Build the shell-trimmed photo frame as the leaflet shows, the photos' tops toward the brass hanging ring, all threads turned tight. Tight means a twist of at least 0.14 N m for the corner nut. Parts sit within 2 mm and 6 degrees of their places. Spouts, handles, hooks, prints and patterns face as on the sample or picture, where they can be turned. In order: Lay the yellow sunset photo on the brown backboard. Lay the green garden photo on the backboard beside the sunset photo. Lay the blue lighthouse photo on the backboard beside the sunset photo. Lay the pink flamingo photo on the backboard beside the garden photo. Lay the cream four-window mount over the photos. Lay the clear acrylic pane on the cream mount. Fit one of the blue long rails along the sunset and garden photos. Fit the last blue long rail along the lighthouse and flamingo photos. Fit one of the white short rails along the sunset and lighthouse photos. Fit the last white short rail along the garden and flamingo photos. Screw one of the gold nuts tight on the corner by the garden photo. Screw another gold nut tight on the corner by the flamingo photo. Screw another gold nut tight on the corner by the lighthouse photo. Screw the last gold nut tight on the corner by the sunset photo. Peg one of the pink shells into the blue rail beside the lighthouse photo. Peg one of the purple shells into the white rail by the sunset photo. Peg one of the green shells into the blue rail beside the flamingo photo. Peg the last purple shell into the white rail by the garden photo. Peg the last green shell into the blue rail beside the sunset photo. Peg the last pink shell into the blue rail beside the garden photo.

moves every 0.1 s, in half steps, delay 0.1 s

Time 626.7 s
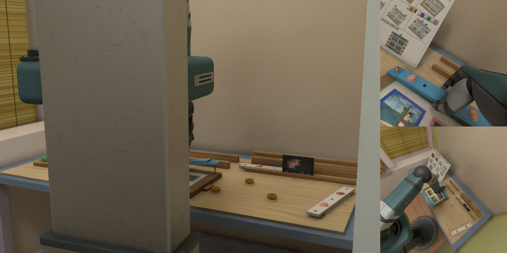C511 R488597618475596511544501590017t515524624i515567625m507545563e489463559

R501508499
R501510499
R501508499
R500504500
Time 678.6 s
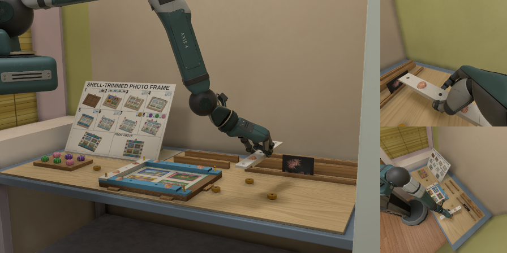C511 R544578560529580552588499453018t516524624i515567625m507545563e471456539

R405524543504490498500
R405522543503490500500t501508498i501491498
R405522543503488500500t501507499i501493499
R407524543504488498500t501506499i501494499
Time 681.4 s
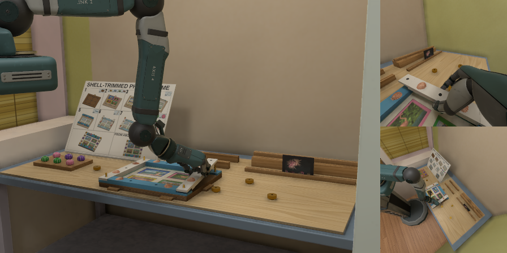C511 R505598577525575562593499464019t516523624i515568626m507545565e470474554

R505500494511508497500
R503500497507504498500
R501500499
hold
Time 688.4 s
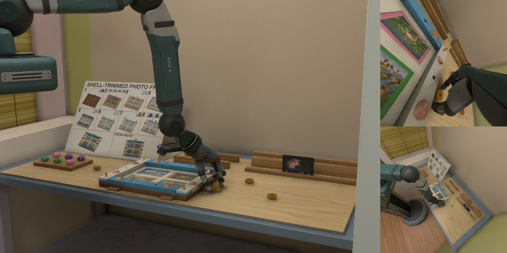C511 R517605568528592474569500573019t515523624i516569625m506544574e470469554

Rt500498501i500504501m500500501
hold
Rt500503501i500497501
Rt500506500i500495500
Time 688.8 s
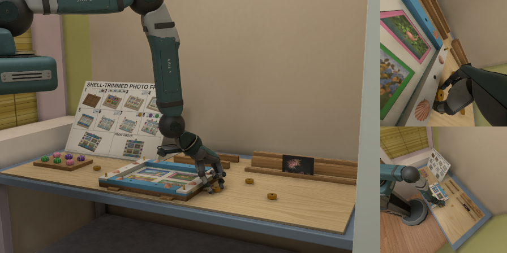C511 R517605568528592474569500573021t515522625i516572626m506544574e470469554

Rt500507500i500494500
Rt500506500i500494500
Rt500506500i500494500
Rt500501499i500497499
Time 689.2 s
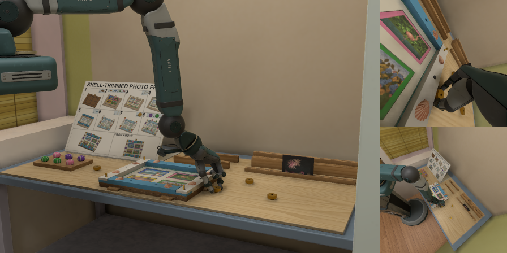C511 R517605568528592474569500573012t515528625i515566626m506543574e470469554

Rt501506498i501493498m500500499
Rt501511496i502489496m500500497
Ri501490497
Rt500506499i501494499m500500497
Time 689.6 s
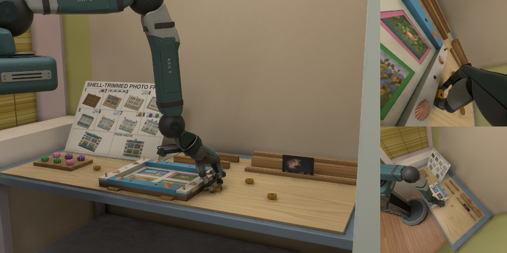C511 R517606568528592474569500573010t516529624i516565625m506544572e470469554

Rm500500497
Rm500500497
Rm500500497
R500498500
R500482500i500494498m500500497
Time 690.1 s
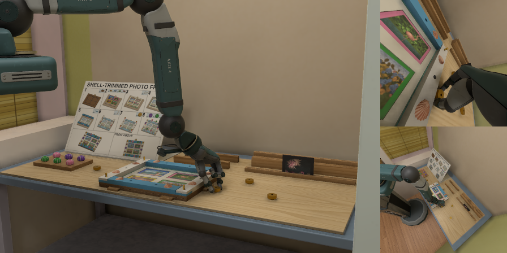C511 R517605568528592474569500573011t515529625i516565626m507544568e470469554

R496462496
R472450483
R444450466500502500500
R420456452500504500500t500507498i501493498
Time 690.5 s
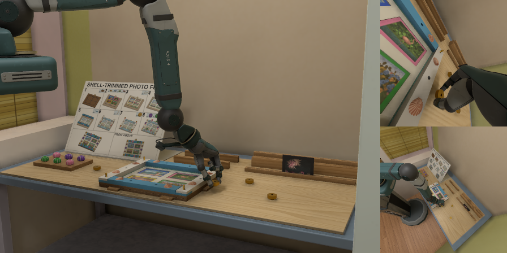C511 R513598566528592473569500572011t515529625i515565625m507544566e469459552

R409462442500506500500t500508498i501492498m500501499
R418474448500506500500t500510498i501491498m500501498
R436486458500506500500t500511497i502489497
R463506475t500512497i502488497
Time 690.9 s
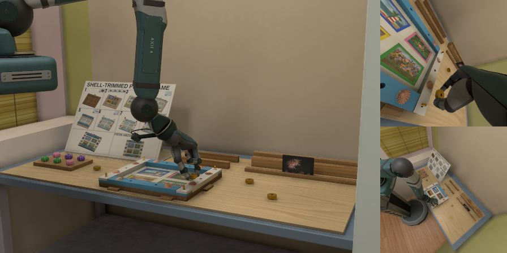C511 R496591556527592473572499570010t515529624i515565625m507545564e468453549

R488518489t500513496i502486496m500500499
R500516497t500508498i501490498
Rt500505499i501494499
Rm500500501
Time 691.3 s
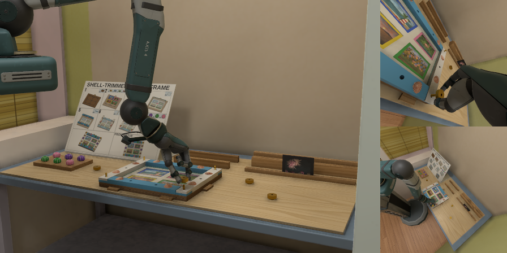C511 R493593554527592472572500569010t515530624i515565626m507545563e469456548

Ri501493498
Rm500500502
hold
hold
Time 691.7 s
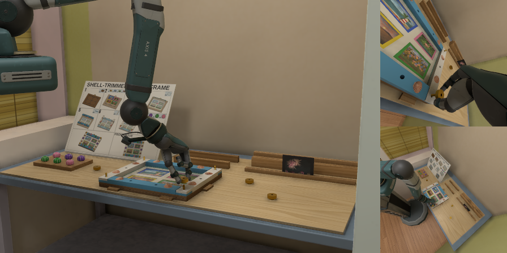C511 R493593554527592472572500569011t515529625i515565626m507545564e469456548

hold
R501500499
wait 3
R499500501
hold
R499506501
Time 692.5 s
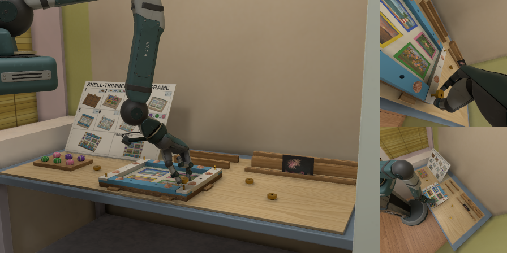C511 R493593554527592472572500569011t515529625i515565625m507545565e469456548

R499510501
R499510501
R500508500
R500506500
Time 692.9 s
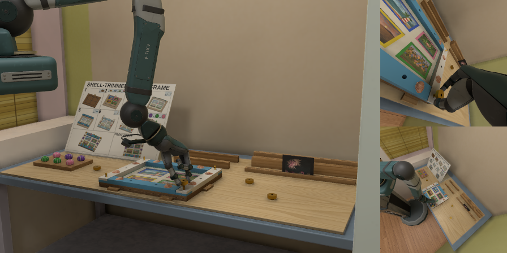C511 R493595554527592472572500569011t515529625i515565625m507545565e469458549

R500504500
hold
hold
hold
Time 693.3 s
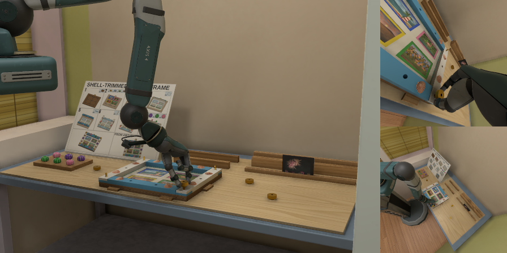C511 R493596554527592472572500569011t515529625i515565625m507545565e469458549

R500504500
R500506500
R499506499
R499504499503504503500
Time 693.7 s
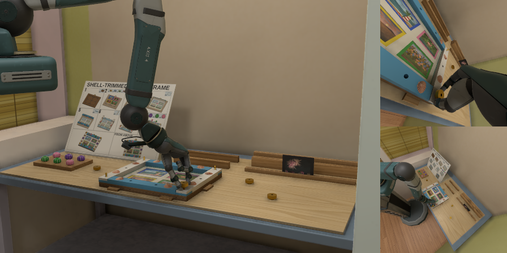C511 R493597554527592472572500569011t515529625i515565625m507545565e470459549

R503502497516524512500
R507500495531546522500t501507498
R507498493540560525500t501506498
R505498494541562521500
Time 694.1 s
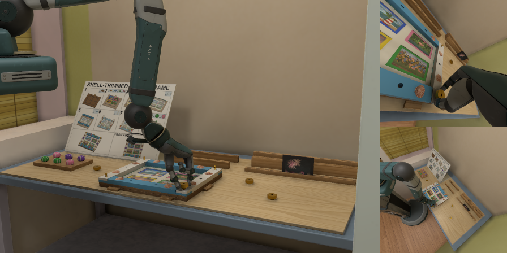C511 R493597554512598482586499551011t514529624i515565625m507545565e470458547

R504500493540562515500t501505499
R502500491539558511500
R500500494524538506500
R500500497510514501500
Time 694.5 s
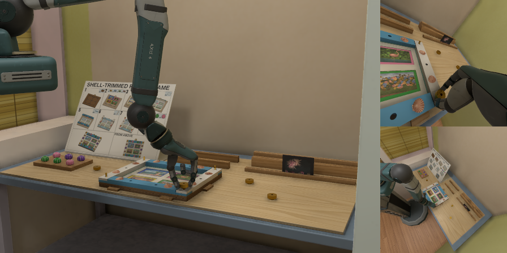C511 R493597553499600509599500510011t514529624i515565625m507545565e471457543

hold
hold
R492498482495498506500t501504499i501495499
R484496467491498510500t500501500i500498500
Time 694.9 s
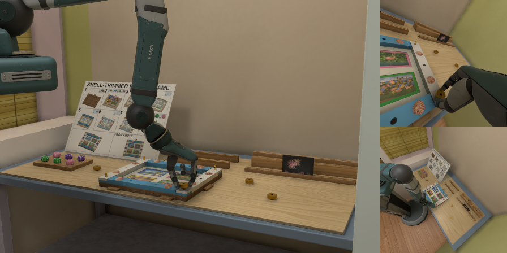C511 R493597552499600509600501510010t515530624i515566626m507545565e471457542

R469494469489494512500t499498500i500500499
R454496485489488512500t499494500i500502499
R452496508488480513500t499493500i500504499
R463498526489476512500t500491500i500508500m500499503
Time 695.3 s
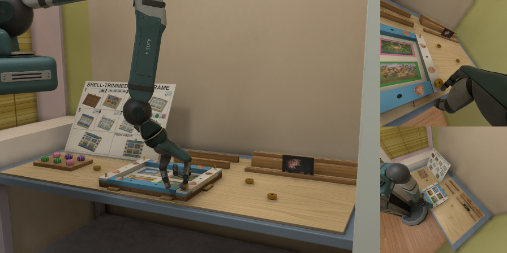C511 R486596548491600502598509515014t514527624i515568625m507545565e470454541

R488498537493480507500i501509500m500500506
R512500540497486503500i501508501m500500506
R534500531t501498500i501507501m499500505
R543500515500500500500i500508501m499499503
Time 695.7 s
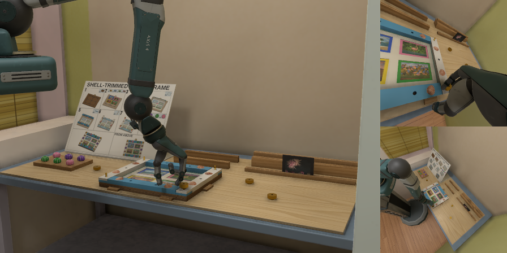C511 R485596555487599496595514527024t515520624i516573625m506544572e468452547

R542500492500506500500m500499502
R531500474500510500500i499504500
R511500464501510499500i499499500m500500501
R492500464501510499500i499496500
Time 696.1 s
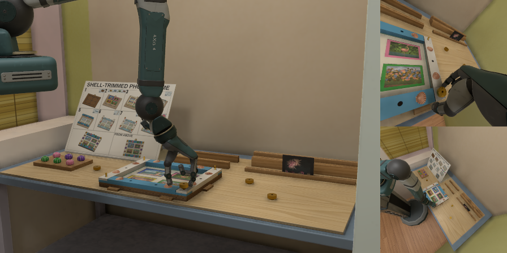C511 R491596552486599497596514523027t515519624i516580626m506543574e469452544

R473500470500506500500i500495500
R461500484i500495500
R459500506500494500500i501495499
R465502527500490500500i501495499
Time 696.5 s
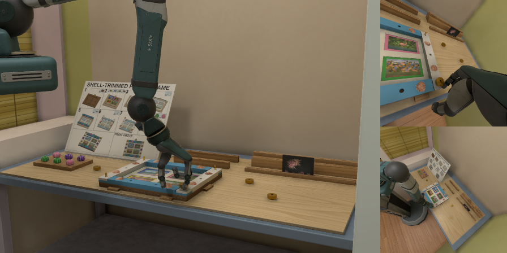C511 R485596548486599497597514520026t515519624i515577626m506543574e469452541

R488502540500488500500i501497500
R512502543500490500500
R534500531
R542500513i499503501
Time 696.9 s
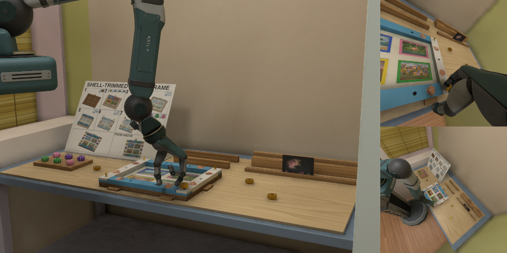C511 R485596555487599496595514527022t515519624i516569625m506543574e468452547

R541500491500504500500i499505501
R531500474500510500500i499505500
R511500461500512500500i498504500
R491500457500510500500
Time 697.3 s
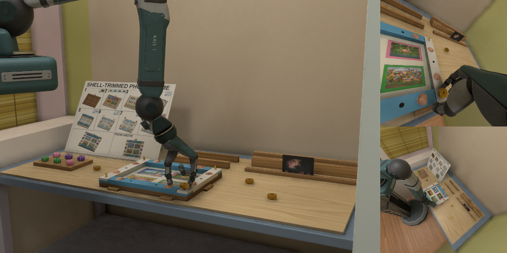C511 R491596552487599497596514522026t515519624i515577626m506543574e469452543

R470500468500506500500i499498500
R458502484i500496499
R458502505500496500500i501494499
R463502526500490500500
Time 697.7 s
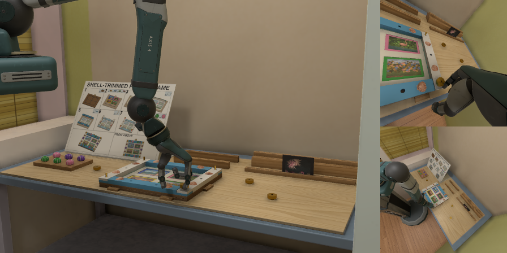C511 R485596548487599497597514520026t515519624i513578625m506543574e470452541

R487500542500488500500i502496500
R512502543500488500500
R533500529
R540500509500500500500i500502501
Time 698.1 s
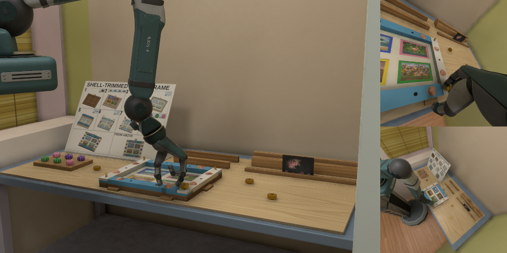C511 R485597555487599496595514527023t515519624i516571625m506543574e468453547

R539500489500506500500
R531500474500510500500i499504500
R509500463500512500500i498503500
R489500458500510500500
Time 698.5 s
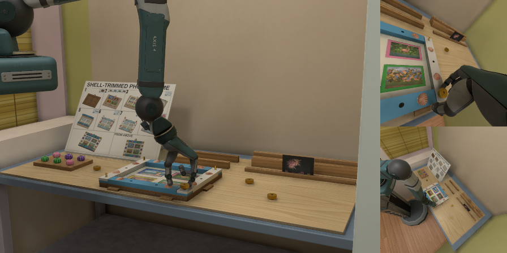C511 R491597552487599497597513522026t515519624i516577626m506543574e469452543

R470500468i499498500
R457502482i500495499
R455502505499496501500i500494499
R463502526500492500500i501494499
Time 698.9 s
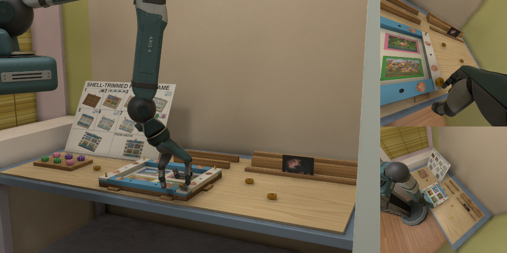C511 R484597548487599497597514521025t515519624i514575625m506543574e470453541

R488500540500488500500i501496500
R512502543500488500500i501499501
R531502531i501502501
R540502512501500501500i500505501
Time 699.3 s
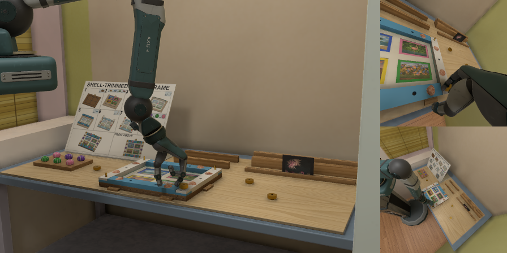C511 R484597555487599496595513527022t515519624i516568625m506543574e468453546

R541500491501506501500i499507501
R533500473500510500500i498507501
R516500458500512500500i498505500
R503500452500512500500
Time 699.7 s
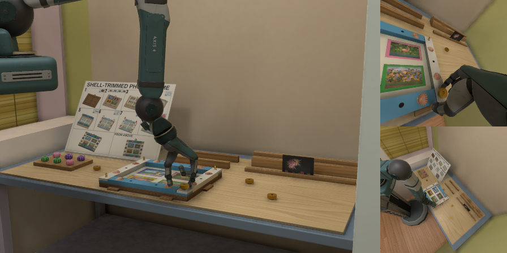C511 R491597552487599497597514522026t515519624i515577626m506543574e469453543

R498500466500508500500i499499500
Ri500498500
hold
Ri501498500
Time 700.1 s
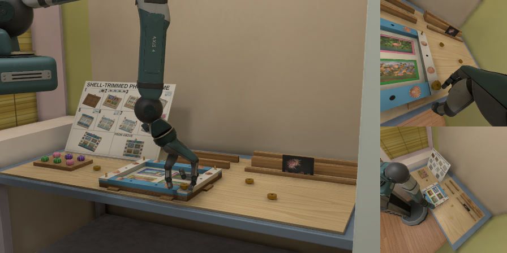C511 R491597548487599497597514519026t515519624i515576626m506543574e470453540

R497500497
R479498497
R460498499500498500500
R454498512500494500500
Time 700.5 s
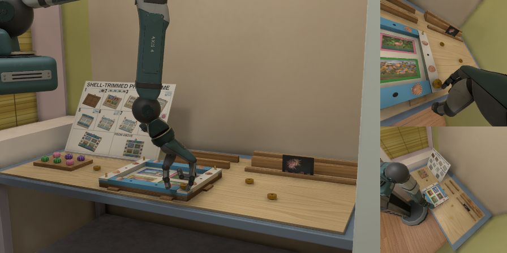C511 R487597547487599497597514519025t515519624i515575626m506543574e470453540

R460500526500490500500
R485500540500488500500
R511502545500490500500
R533502532
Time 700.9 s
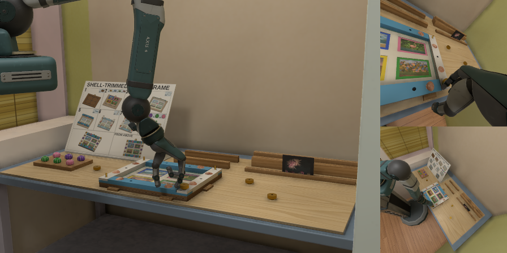C511 R483597554487599496596513526023t515519624i516571625m506543574e469453546

R542502516i499503500
R542500495500504500500i499505500
R536500476500508500500i498505500
R515500462500512500500i498503500
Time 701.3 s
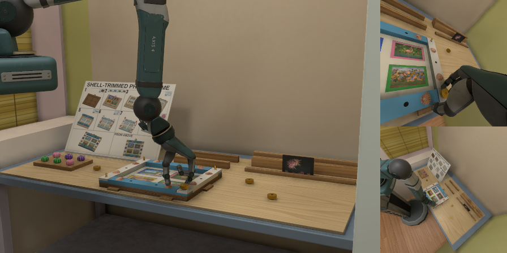C511 R491597554487599496596514524026t515519624i516576625m506543574e469453545

R494500459500510500500
R473500467500508500500i499499500
R462500482i500497500
R459500504500496500500
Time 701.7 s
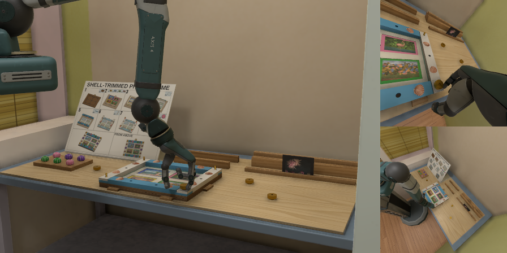C511 R487597548487599498597513519027t515519624i514578625m506543574e470453541

R463500523499490501500i501495500
R475500540499486501500
R493502547500486500500i502498500
R515502543500490500500i501499500
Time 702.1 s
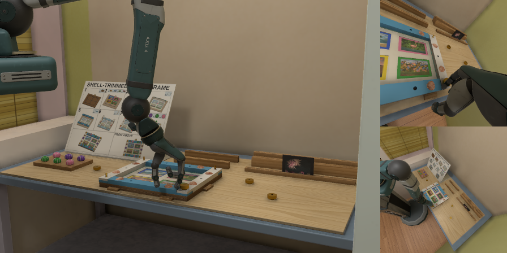C511 R482597554487599496595514526024t515519624i515574625m506543574e468453546

R531500531i500501500
R543498515i500501500
R545500500500500497500
R539504484492488485500
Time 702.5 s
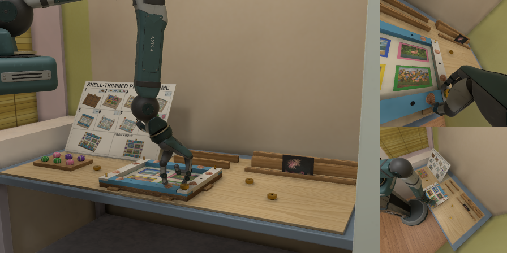C511 R490597557487599496595514528025t515519624i515574625m506543574e468453547

R526508475483468471500
R508508483467442465500
R496506496454422461500
R489508503447416455500
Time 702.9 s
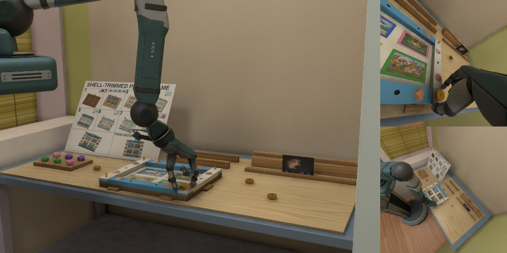C511 R494598553515596476580502560025t515519624i515574625m506543574e470458547

R488508505449424449500
R490506502466452464500
R494504500485480484500
R497502500497496497500
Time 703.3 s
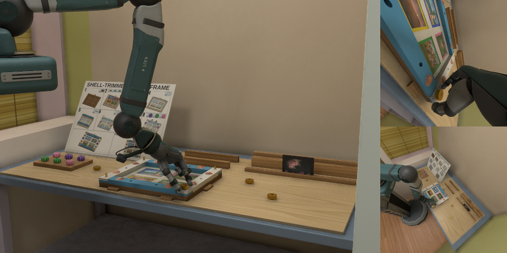C511 R493598554549580465554504584025t515519624i515574625m506543574e470466551

hold
R500500500t500505500i500494500
Rt500511500i500488500
R500502503t500511500i500488500
Rt500503500i500496499
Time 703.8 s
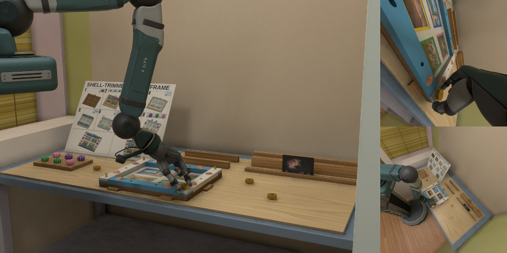C511 R493598554549580465554504584014t515526624i515567626m506543574e470466551

Rt501511497i502487496m500500498
Rt502524492i504477491m500500497
Rm500500497
Rt502524491i504477491m500500497
R501500499502504504500t503522492i504479492m500500497
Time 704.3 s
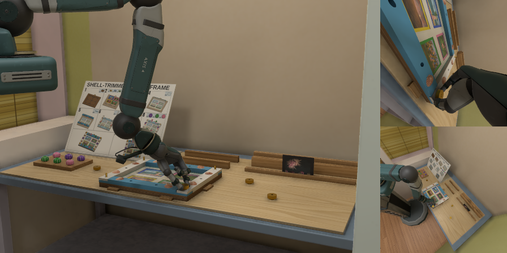C511 R493598554549580466554503584009t515529624i515563625m506544571e470466551

R504498498517524520500t502517494i503484494m500500497
R510496498530546538500t502520493i503480493m500500497
R511496497538558542500t503524491i504478491m500500497
R510496495536560535500t503518495i503485495m500500497
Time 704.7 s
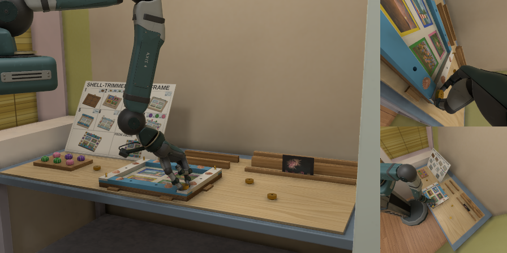C511 R493598554527592470570503572009t514529624i515563624m506544567e470459549

R507498493537560528500m500500497
R505500494537562522500t505522493i502482494m500500497
R505500491536560517500t506525491i502479492m500501498
R504500490536560511500t509528489i503476490
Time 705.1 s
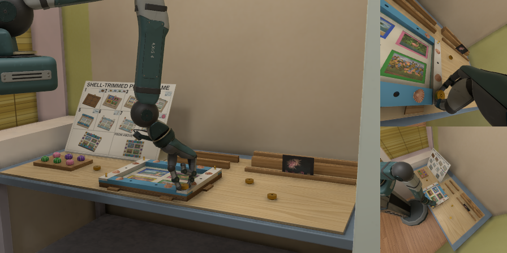C511 R494598554502599487591504541009t512528624i517562624m506544564e470456546

R501500490537560507500t510531487i504474488
R499500489540562504500
R499502489542562498500i504473488
R498502490546560493500
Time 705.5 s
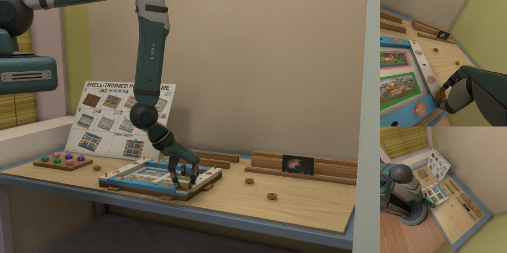C511 R494598554497598519600504495009t512529624i515563624m506545563e471459542

R495504490550560486500
R494506489553558483500
R495504490536538487500t513530488i505473488
hold
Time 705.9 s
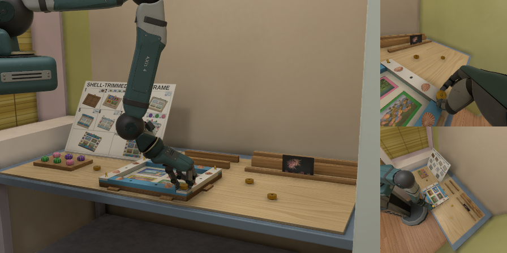C511 R493598554517587546592503461008t509531623i516564625m506545563e473466541

Rt515527489
hold
Rt512521493i502479492
Rt504507499i500493498
Rt500499500i501501500
Rt500497500i501503500
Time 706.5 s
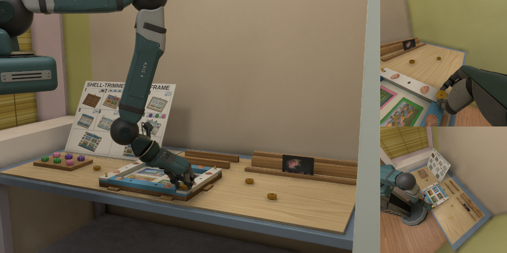C511 R493598554522584550590504456009t509531623i516565625m506545563e473469541

Rt500495500i500504500
Rt503490501i499508500m500499505
Rt505489502i499505500m500498507
Rt506490502m500499507
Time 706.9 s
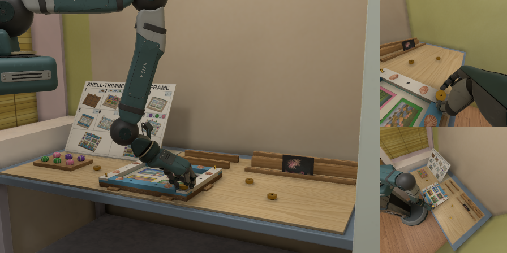C511 R493598553522584550589504455019t511524623i516572625m506544566e474469540

Rt505494501m500500506
Rt502500500
Rt500503500m500501503
hold
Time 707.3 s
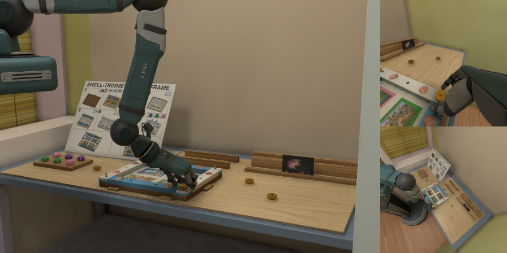C511 R493598553522584550589503455026t516517624i515573625m506543573e474469540

R500498500m500500501
R500482500t499501500
R500460500
R501442501
